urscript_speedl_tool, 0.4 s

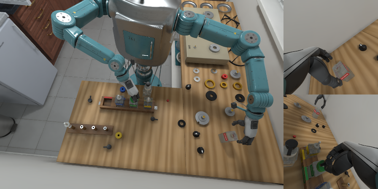R -45 723 333, 0 100 0, 54 0 -84, 19, tips 14 30 124, 24 64 125, 5 64 124. L 511 746 131, 0 100 0, -9 0 100, 74, tips 15 -2 124, 24 -91 125, 6 -91 125. Base. Camera 893, 1 90 43, 100 -1 0

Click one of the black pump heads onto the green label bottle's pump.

speedl(in_tool([0.000, -0.001, -0.022, 0.00, 0.00, 0.00]), a=5) # right
rq_move(244) # right
set_thumb([0.000, 0.000, 0.000]) # right
set_index([0.000, 0.000, 0.000]) # right
set_middle([0.000, 0.000, 0.000]) # right
speedl(in_tool([0.000, 0.000, 0.000, 0.00, 0.00, 0.00]), a=5) # left
rq_move(59) # left
set_thumb([0.000, 0.000, 0.000]) # left
set_index([0.000, 0.000, 0.000]) # left
set_middle([0.000, 0.000, 0.000]) # left
set_base([0.000, 0.000, 0.000])
